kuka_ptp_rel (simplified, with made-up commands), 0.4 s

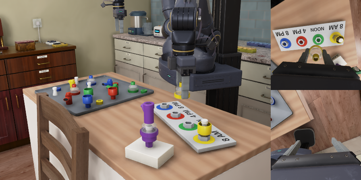R joints 11 -1 9 109 -21 72 4, 351 -294 237, 0 0 -100, 0 -100 0, 110. L joints 26 29 -39 76 8 64 111, 347 612 130, 0 -1 -100, 14 99 0, 47. Torso joints 535. Base. Camera 707 1430 421, -24 -92 -30, -97 26 -3

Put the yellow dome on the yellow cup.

L: PTP_REL {A1 13.27, A2 11.00, A3 -1.85, A4 -19.73, A5 9.86, A6 8.97, A7 12.02}
L: GRIP(41.8)
